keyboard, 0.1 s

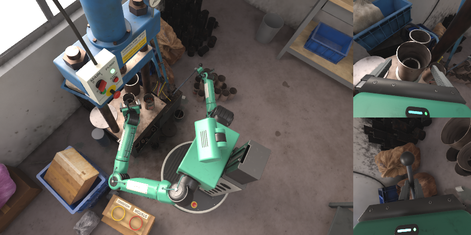R 303 1666 1169, -36 58 73, 54 77 -34, 13. L -222 1379 671, -21 54 82, 97 0 25, 110. Base. Camera 2068, 7 92 38, 100 -7 0

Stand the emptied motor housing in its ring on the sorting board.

R> x13 L> a2 f5 w7
